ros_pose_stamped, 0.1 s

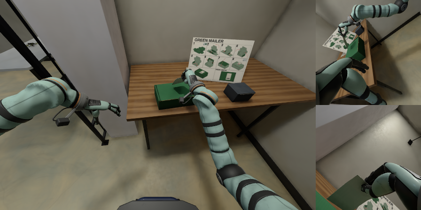R 686 -134 971, 81 15 -56, 55 10 83, 0, tips 13 35 103, 17 41 105, 4 44 105. L 468 216 906, 0 0 -100, -50 87 0, 80, tips 13 7 104, 18 -86 105, 3 -85 105. Base. Head 0 34. Camera 200 1 1279, 68 0 -73, 0 -100 0
right_pose: {position: {x: 0.6858, y: -0.1341, z: 0.9714}, orientation: {x: 0.565, y: 0.680, z: 0.360, w: 0.300}}
right_gripper: {position: 0.0000}
right_thumb: {thumb_x: 0.0129, thumb_y: 0.0352, thumb_z: 0.1035}
right_index: {index_x: 0.0174, index_y: 0.0414, index_z: 0.1048}
right_middle: {middle_x: 0.0037, middle_y: 0.0441, middle_z: 0.1049}
left_pose: {position: {x: 0.4680, y: 0.2158, z: 0.9056}, orientation: {x: 0.257, y: -0.966, z: -0.001, w: 0.001}}
left_gripper: {position: 0.0797}
left_thumb: {thumb_x: 0.0131, thumb_y: 0.0066, thumb_z: 0.1045}
left_index: {index_x: 0.0177, index_y: -0.0858, index_z: 0.1050}
left_middle: {middle_x: 0.0030, middle_y: -0.0855, middle_z: 0.1049}
base: {forward: 0.0000, left: 0.0000, turn_left: 0.000}
head: {pan: -0.002, tilt: 0.595}

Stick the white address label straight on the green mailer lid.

right_pose: {position: {x: 0.6959, y: -0.1326, z: 0.9668}, orientation: {x: 0.576, y: 0.669, z: 0.361, w: 0.299}}
right_thumb: {thumb_x: 0.0161, thumb_y: 0.0544, thumb_z: 0.0949}
right_index: {index_x: 0.0157, index_y: 0.0216, index_z: 0.0931}
right_middle: {middle_x: 0.0039, middle_y: 0.0389, middle_z: 0.1019}
left_pose: {position: {x: 0.4679, y: 0.2158, z: 0.9056}, orientation: {x: 0.257, y: -0.966, z: -0.001, w: 0.001}}
left_gripper: {position: 0.0794}
left_thumb: {thumb_x: 0.0129, thumb_y: 0.0066, thumb_z: 0.1045}
left_index: {index_x: 0.0176, index_y: -0.0854, index_z: 0.1048}
left_middle: {middle_x: 0.0030, middle_y: -0.0856, middle_z: 0.1049}
base: {forward: -0.0001, left: 0.0001, turn_left: 0.000}
